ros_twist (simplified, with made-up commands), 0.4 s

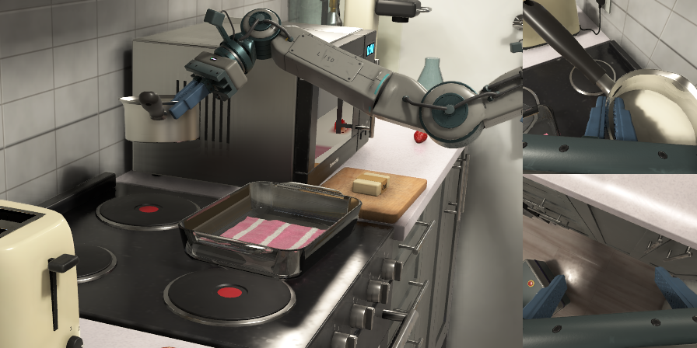R 720 -251 994, 20 38 -90, 86 -52 -3, 110. L 687 804 1130, 9 81 -57, 99 -11 1, 9. Camera -503 1619 1451, 73 -62 -29, -64 -77 4

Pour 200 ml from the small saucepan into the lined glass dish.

right_twist: {linear: {x: 0.000, y: 0.000, z: 0.000}, angular: {x: 0.00, y: 0.00, z: 0.00}}
right_gripper: {position: 0.110}
left_twist: {linear: {x: -0.158, y: -0.037, z: -0.029}, angular: {x: 0.00, y: -0.01, z: -0.04}}
left_gripper: {position: 0.000}
